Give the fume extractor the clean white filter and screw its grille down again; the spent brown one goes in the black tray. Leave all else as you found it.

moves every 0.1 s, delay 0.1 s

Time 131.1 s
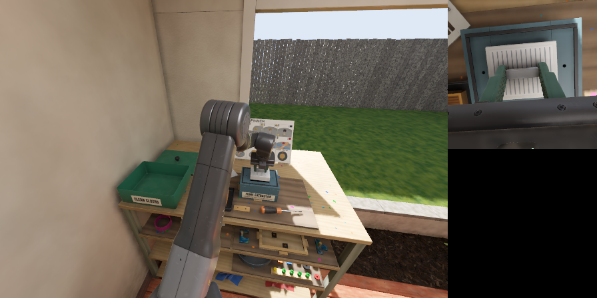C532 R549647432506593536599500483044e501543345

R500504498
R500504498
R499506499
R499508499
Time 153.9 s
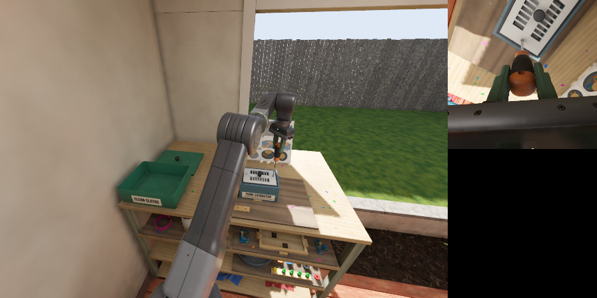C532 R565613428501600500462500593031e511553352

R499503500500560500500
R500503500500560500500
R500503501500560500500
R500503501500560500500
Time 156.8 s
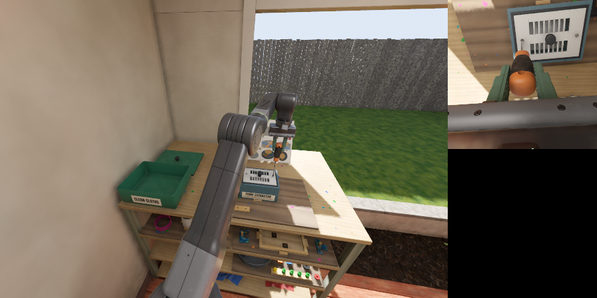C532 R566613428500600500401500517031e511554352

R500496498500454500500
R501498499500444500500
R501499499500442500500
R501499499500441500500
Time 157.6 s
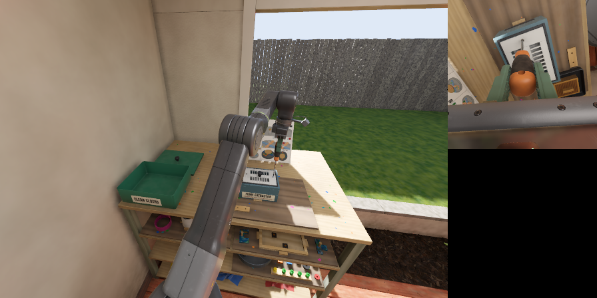C532 R566612428499600500470499405031e512555353

R499499499501441500500
R498498499500441500500
R499498499500441500500
R498499500500441500500
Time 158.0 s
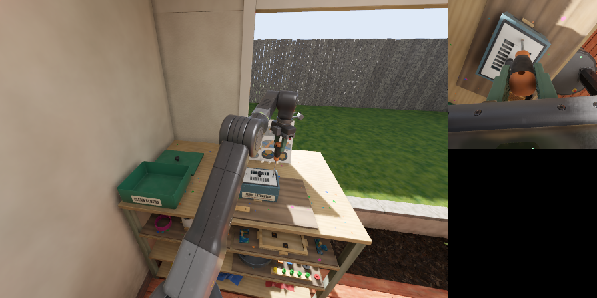C532 R566612428499600500544500410031e512556354

R498499500500441500500
R498499499500441500500
R498499498500441500500
R498498498500441500500
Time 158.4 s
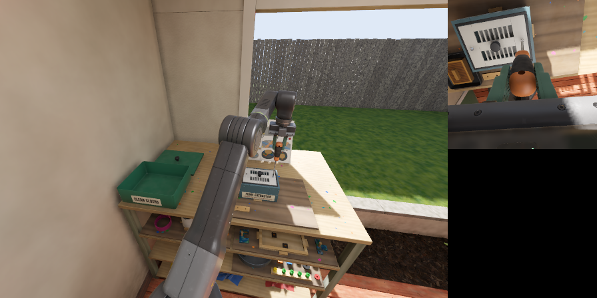C532 R566612429500600499599500487031e512556354

R498498498500442500500
R498499498500442500500
R498499498501441500500
R498499497501441500500
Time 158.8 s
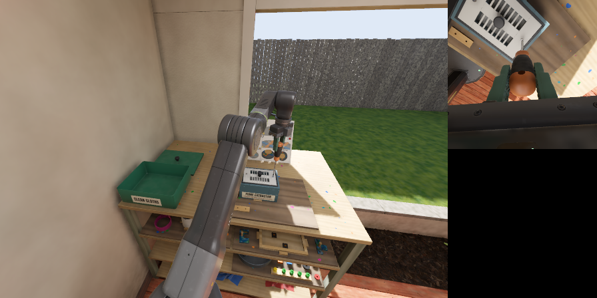C532 R565612429501600499574500567031e511555353

R499499497500445500500
R499499497500465500500
R500499498500487500500
hold
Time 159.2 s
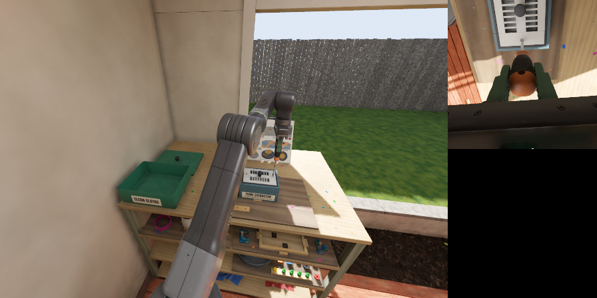C532 R565612428501600500510500599031e511554353

hold
R499502499500500500500
R498505499500504500500
R499505499500524500500
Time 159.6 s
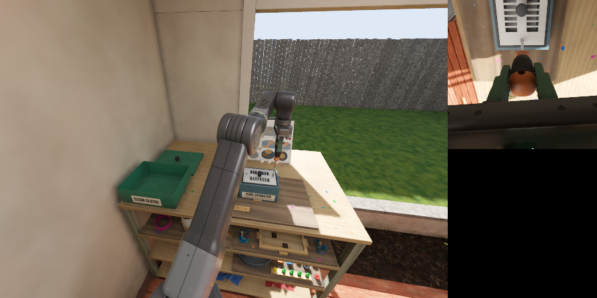C532 R565613428501600500508500600031e511554353

R499502500501546500500
R500502500501557500500
R500502500500559500500
R501502500500559500500
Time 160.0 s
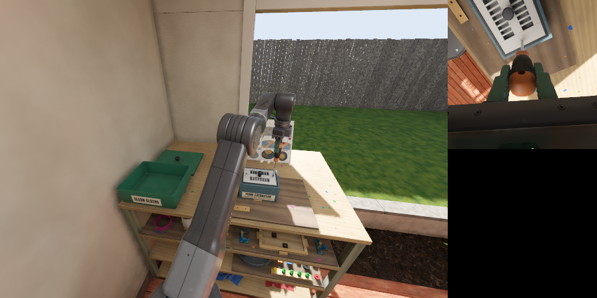C532 R565613429501600500560500580031e511554353

R501502500501560500500
R501502499501560500500
R501502499501560500500
R501502499501559500500
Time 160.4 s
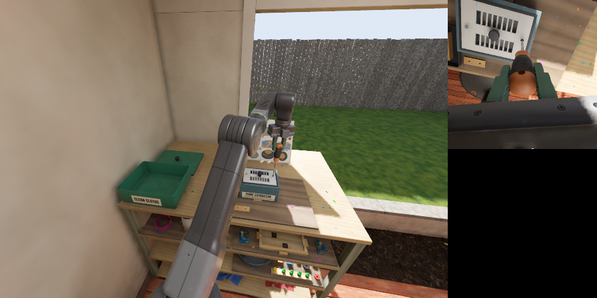C532 R566613429500600499600500506031e511555354

R501502499500559500500
R501502499500560500500
R501502498501560500500
R500502498501560499500
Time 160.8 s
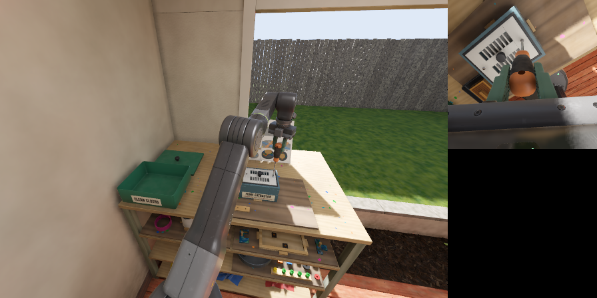C532 R566613429499600499569499427031e512556354

R500502498500560499500
R500502498500560500500
R500502497501559500500
R499502497501559499500
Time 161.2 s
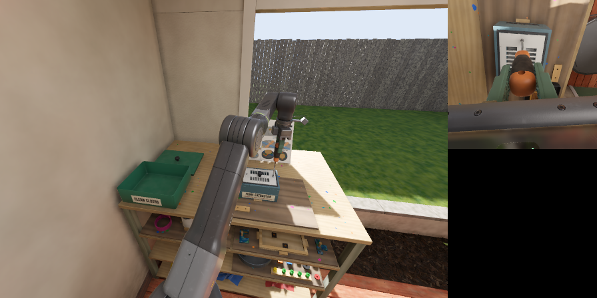C532 R566613428499600499488499401031e512555354

R499502498500560500500
R499502498500560500500
R499502498500560500500
R498502498500560500500
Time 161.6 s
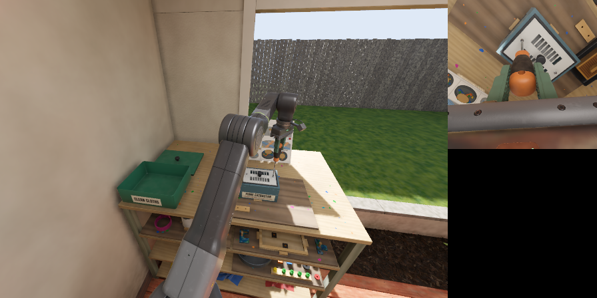C532 R566613428499600500417499445031e512554353

R499501499500556500500
R499498499500535500500
R499495499500509500500
R500494498500479500500
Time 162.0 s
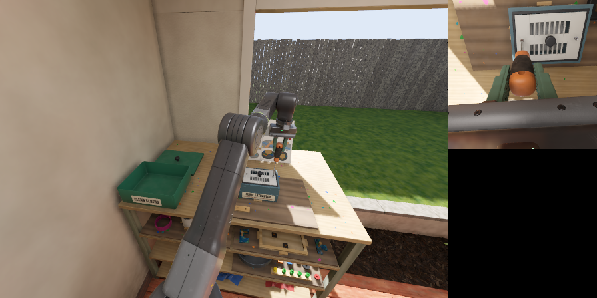C532 R566613428499600500401499514031e511554352

R500496498500455500500
R501498499500443500500
R501499499501441500500
R501499499501441500500
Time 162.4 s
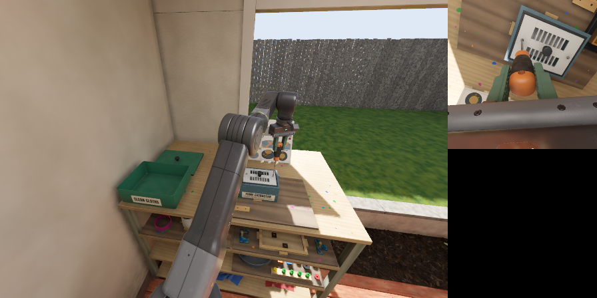C532 R566612428499600500408499462031e511554353

R500498499500442500500
R500499499500442500500
R500499500500441500500
R499499500500441500500
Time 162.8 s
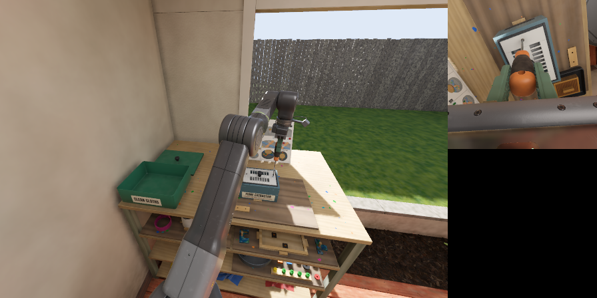C532 R566612428499600500469500405031e512555353

R499499500500441500500
R499499499500441500500
R499499499500441500500
R498498499500441500500
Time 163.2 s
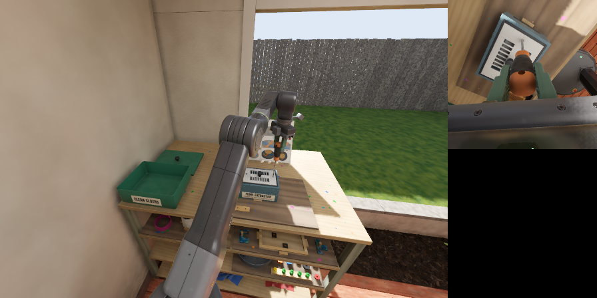C532 R566612429499600499544500410031e512556354

R498498500500441500500
R498498499500441500500
R498499498500441500500
R497499498501441500500
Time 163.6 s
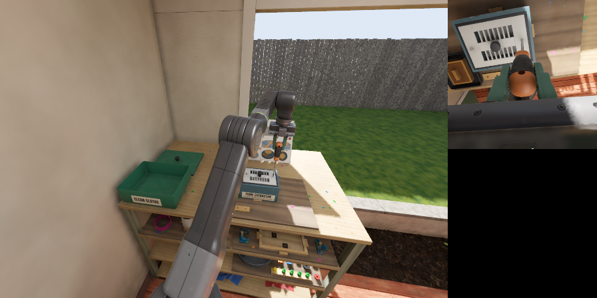C532 R566612429500600499599500487031e512556354

R497499498501441500500
R498499498500441500500
R499499498500441500500
R499499497500441500500
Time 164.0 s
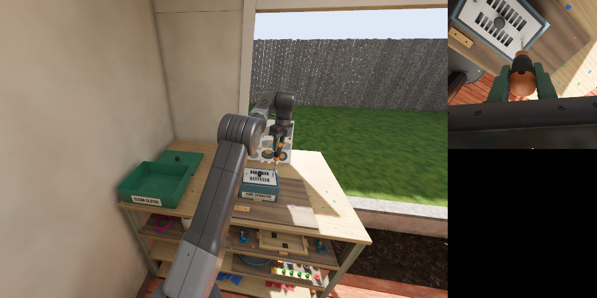C532 R565612429500600500581500559031e511554353

R499499497500445500500
R499502497500466500500
R499506498500491500500
R499504499501522500500
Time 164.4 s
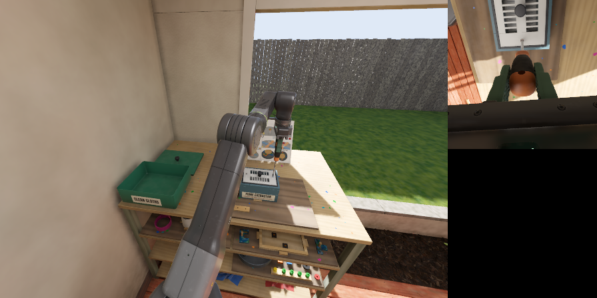C532 R565613428500600500510500599031e511554353

R499502500501546500500
R500502501500557500500
R500502501500560500500
R501502500500560500500
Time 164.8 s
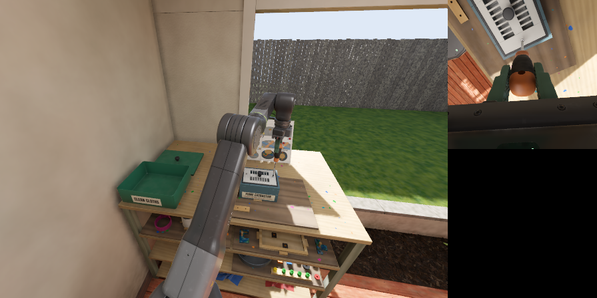C532 R565613429501600500559500580031e511554353

R501502500501560500500
R501502499501560500500
R501502499501560500500
R501502499500560500500
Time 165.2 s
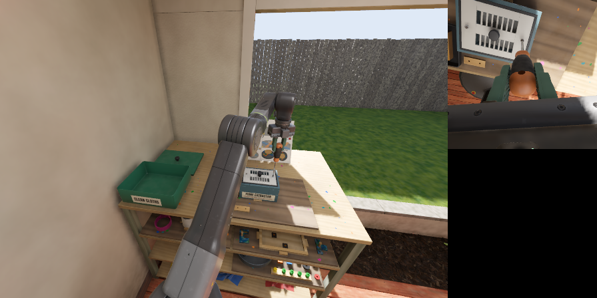C532 R566613429500600499599500517031e511555354

R501502499500560500500
R501502498500560500500
R501502498501560500500
R500502498500560499500
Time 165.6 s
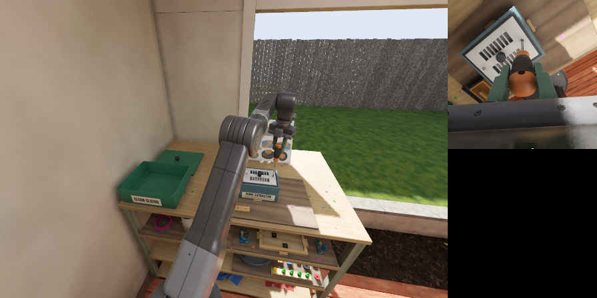C532 R566613429499600499569500428031e512556354

R500502498500560499500
R500502498500560500500
R500502497501560500500
R499502497500560500500
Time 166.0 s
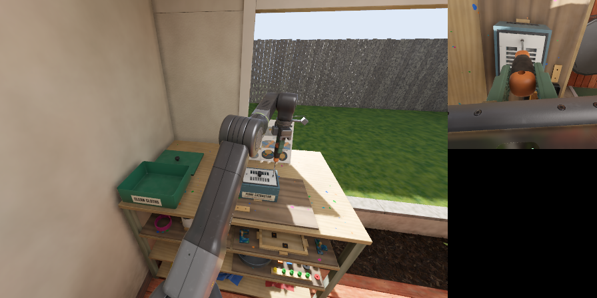C532 R566613428499600499489499401031e512555354

R499502498500561499500
R499502498500561500500
R499502498500560500500
R498502498500560500500
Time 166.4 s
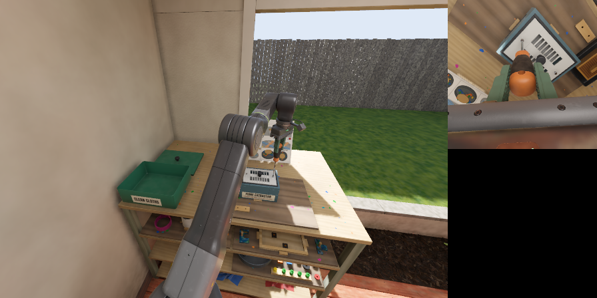C532 R566614428499600500417500445031e512554353

R498502499500556500500
R499502499500536500500
R499502499500514500500
hold
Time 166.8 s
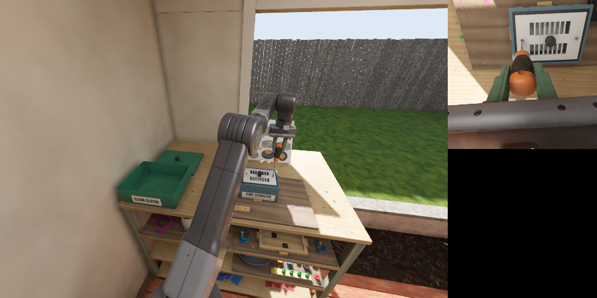C532 R566614428500600500401500514031e511554352

hold
R500498499
R500495499500497500500
R500494499500477500500
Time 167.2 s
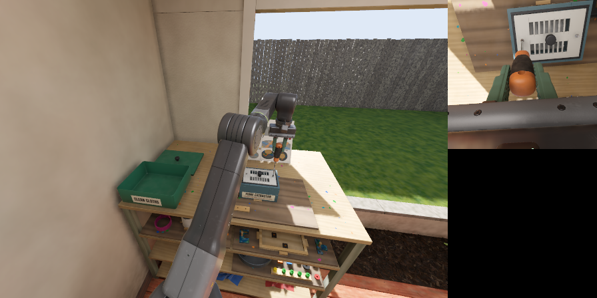C532 R566613428500600500401500516031e511554352

R500496498501454500500
R500498498500443500500
R501498498500441500500
R501499500500441500500
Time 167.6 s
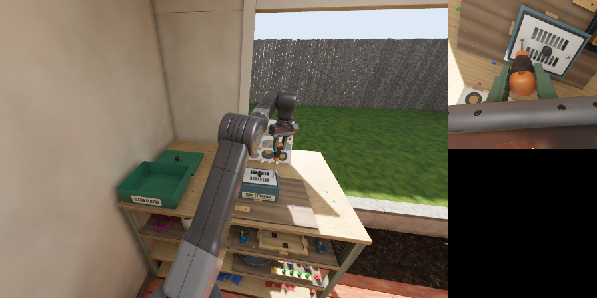C532 R566612428500600500408500462031e511554352

R500499499500442500500
R500499499500442500500
R500499500500441500500
R500499500500441500500
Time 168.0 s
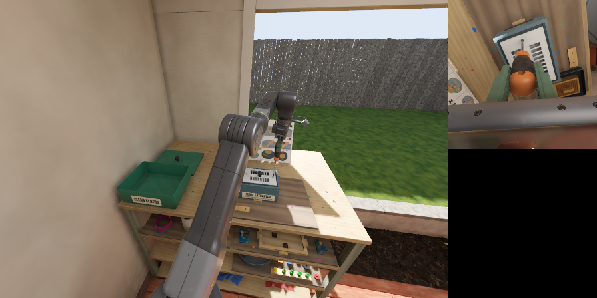C532 R566612428500600500469500405031e512555353

R499499500500441500500
R498499499500441500500
R498499499500441500500
R498498500500441500500
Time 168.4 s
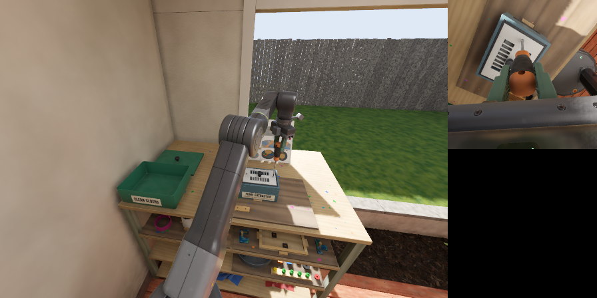C532 R566612429500600499544500410031e512555354

R498498500500441500500
R498499499500441500500
R498499498500441500500
R498499498500441500500
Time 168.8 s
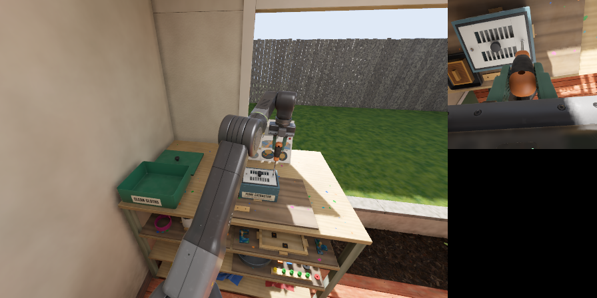C532 R566612429500600499599500487031e511555354

R498499498500441500500
R498499498500441500500
R498498497500441500500
R499498497500441500500
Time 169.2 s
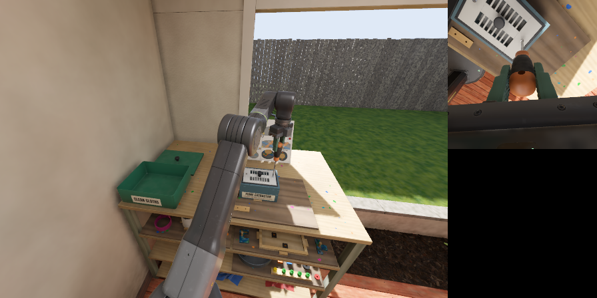C532 R565612429500600500581500559031e511555353

R499499497500445500500
R499503498501465500500
R499506498501491500500
R500504499500522500500
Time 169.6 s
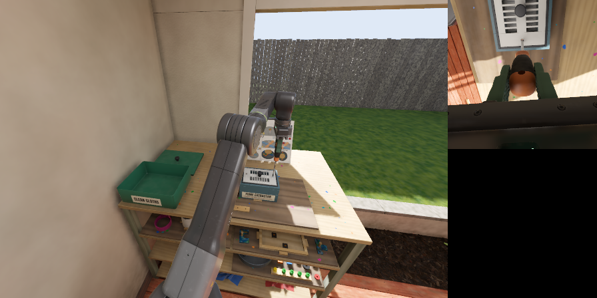C532 R565613428501600500510500599031e511554353

R500502500500546500500
R500502501500558500500
R500502500501560500500
R500502500501560500500
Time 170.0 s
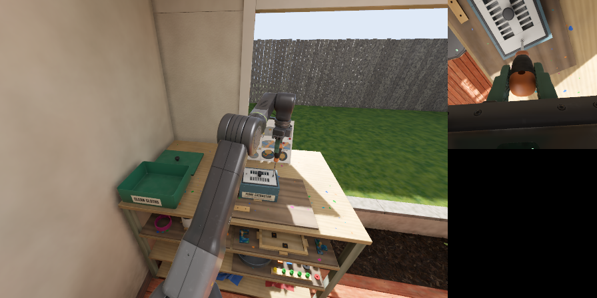C532 R565614429501600499560500580031e511554353

R501502500501560500500
R501502500500560500500
R501502500501560500500
R501502499501560500500
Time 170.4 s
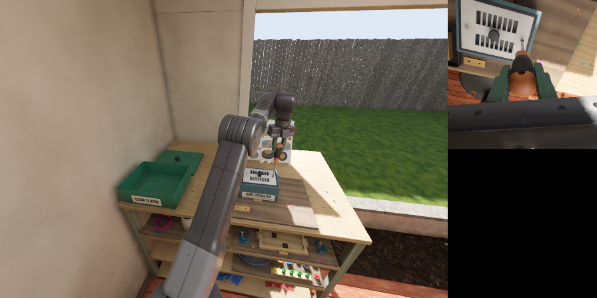C532 R566614429500600499599500517031e511555354

R501502499501560500500
R501502499501560500500
R501502498501560500500
R500502498501560500500
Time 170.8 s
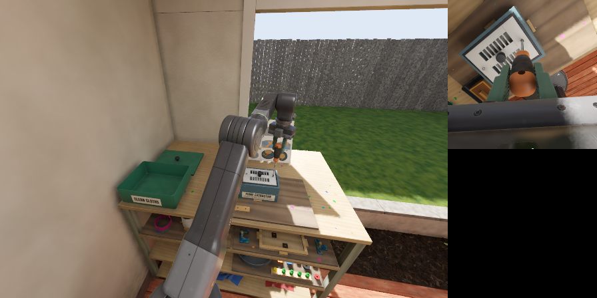C532 R566614429500600499569499428031e512556354

R500502498500560500500
R500502498500560500500
R500502498500560500500
R499502498500560499500
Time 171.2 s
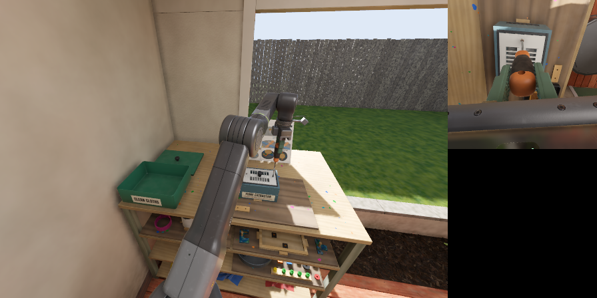C532 R566614428499600499489499401031e512555354

R499502498500560499500
R499502498501561500500
R499502498501561500500
R498502498500560500500
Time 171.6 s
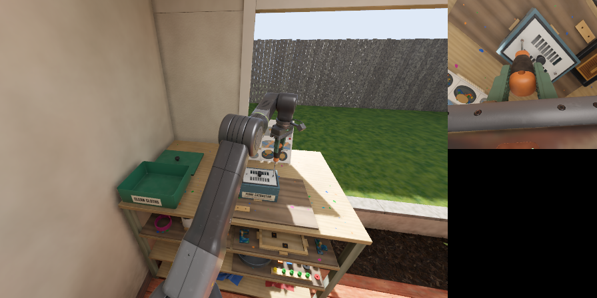C532 R566614428499600500417499445031e512554353

R498501499500556500500
R499498499500536500500
R499495499500510500500
R500494498500479500500
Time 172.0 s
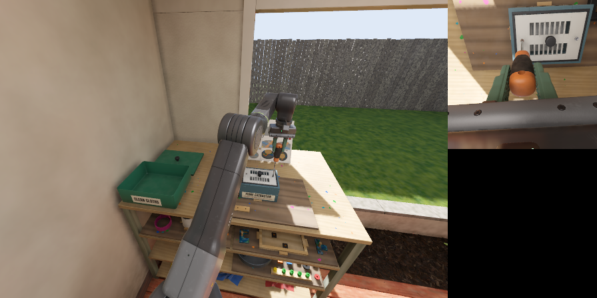C532 R566614428500600500401500515031e511554352

R500496498501454500500
R501498499501443500500
R501498499500442500500
R501499499500442500500
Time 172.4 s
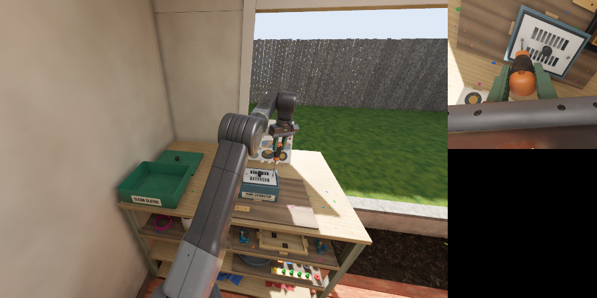C532 R566612428499600501408500461031e511554352

R500499499500441500500
R500499499500441500500
R500499500500441500500
R499499500500441500500
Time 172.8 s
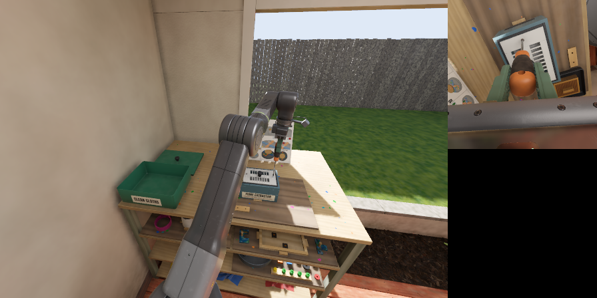C532 R566612428499600500470500405031e512555353

R499499500500441500500
R499499499500441500500
R499499499500441500500
R498498499500441500500
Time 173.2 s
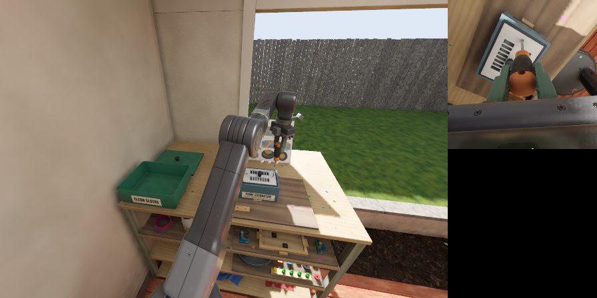C532 R566613429500600499554499416031e512556354

R498498500500441500500
R498499499500441500500
R498499499500441500500
R498498498501441500500
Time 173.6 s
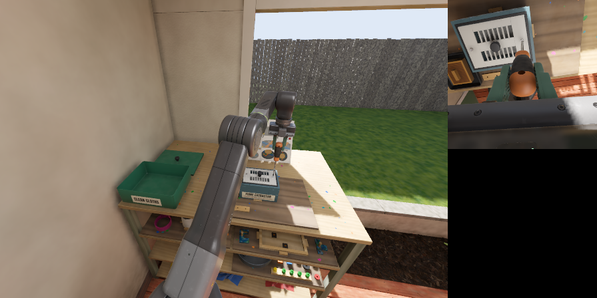C532 R566613429500600499599500487031e511556354

R498499498500441500500
R498499497500441500500
R498499498500441500500
R498498497500442500500
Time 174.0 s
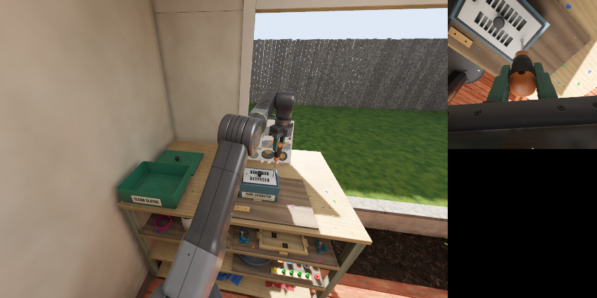C532 R565613429501600500574500568031e511555353

R499499497500445500500
R499499498500465500500
hold
R499498498501498500500
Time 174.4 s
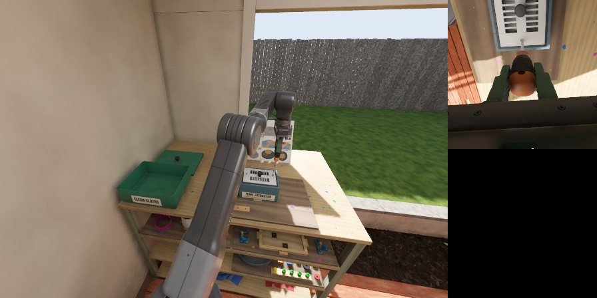C532 R565613428500600500510500599031e511554353

hold
R500498498500500500500
hold
hold
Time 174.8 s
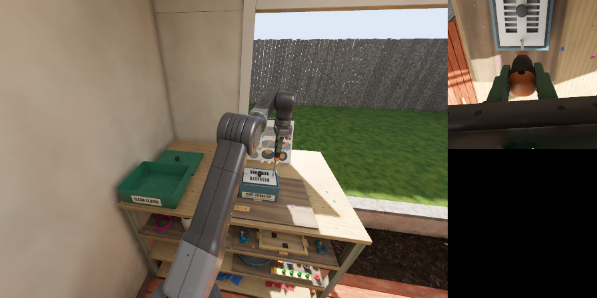C532 R565612428500600500508500600031e511554353

R499503498
R499506498500504500500
R499504499500524500500
R499502500500546500500
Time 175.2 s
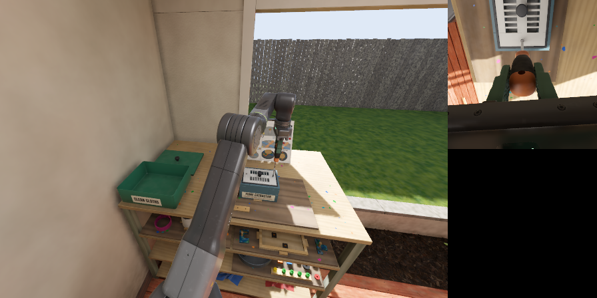C532 R565614428500600500511500599031e511554353

R500502500500557500500
R500502500500559500500
R501502500500559500500
R501502500500559500500
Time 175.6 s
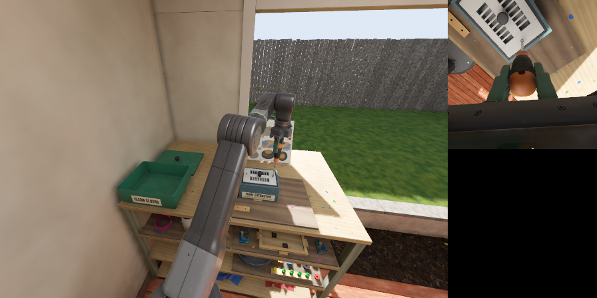C532 R565614429501600499576500565031e511555353

R501502499501560500500
R501502499501560500500
R501502499500560500500
R501502499500559500500
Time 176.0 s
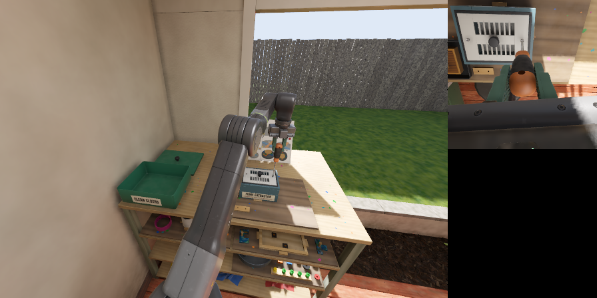C532 R566614429500600499599500484031e512555354

R500502498501559500500
R500502497501560500500
R500502498500560500500
R500502498500560500500
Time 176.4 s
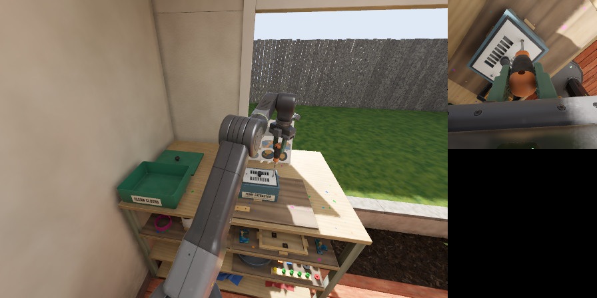C532 R566614429500600500551500414031e512555354

R500502498500560500500
R499502497501559500500
R499502498500559500500
R499502498500560500500
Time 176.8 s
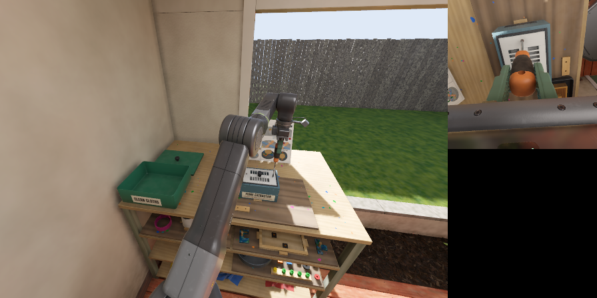C532 R566614428499600500467499405031e512555353

R499502498500560500500
R498502498501560500500
R498502498500559500500
R498501499500555500500
